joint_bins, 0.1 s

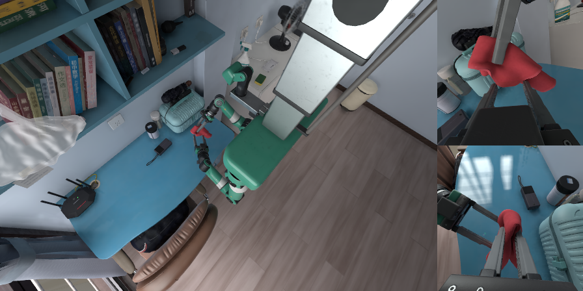R joints -13 29 97 -144 104 -47, 412 38 943, 15 62 -77, 97 -24 -1, 17. L joints -3 -14 111 52 -41 -70, 387 54 883, 77 -56 -31, -63 -74 -24, 50. Torso joints 269. Base. Camera -55 499 2092, 23 -37 -90, -74 -66 8

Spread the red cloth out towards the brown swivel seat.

128 128 128 128 128 128 29 128 128 128 128 128 128 32 128 128 128 128
